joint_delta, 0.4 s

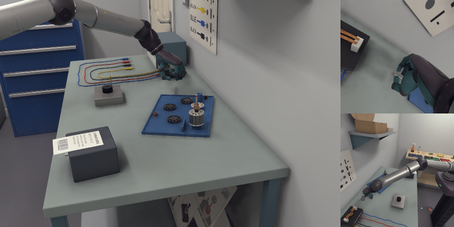R joints -19 82 20 29 -60 56 68, 780 230 26, -4 -10 -99, 92 -38 0, 7, tips 17 31 106, 18 62 108, 6 43 74, -10 40 66, -22 39 60. Torso joints 767. Base. Camera 386 -955 469, 27 86 -42, 95 -32 -4

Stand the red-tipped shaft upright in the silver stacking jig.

R515510495507498476496501t500500500m500500500r500500500l500500500 B500500500
